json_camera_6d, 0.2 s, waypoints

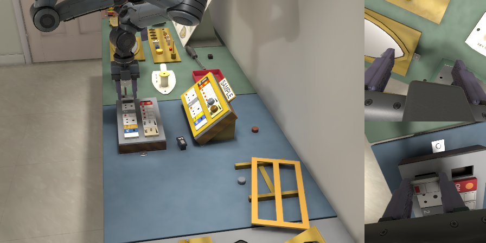R -195 -95 1476, 0 84 54, 99 -9 13, 43. L -175 -380 1777, 6 75 66, 35 60 -71, 94. Base. Camera 789, 0 -84 -54
{"right": {"position": [-0.195, -0.095, 1.476], "rotation": [-0.158, -0.535, 0.830, 0.987, -0.087, 0.133], "gripper": 0.043}, "left": {"position": [-0.175, -0.380, 1.777], "rotation": [0.933, -0.280, 0.225, 0.353, 0.604, -0.714], "gripper": 0.094}, "base": [0.000, 0.000, 0.000]}

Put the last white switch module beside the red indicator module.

{"right": {"position": [-0.195, -0.088, 1.481], "rotation": [-0.158, -0.536, 0.829, 0.987, -0.086, 0.132], "gripper": 0.031}, "left": {"position": [-0.175, -0.380, 1.776], "rotation": [0.933, -0.279, 0.225, 0.353, 0.604, -0.714], "gripper": 0.094}, "base": [0.000, 0.000, 0.000]}
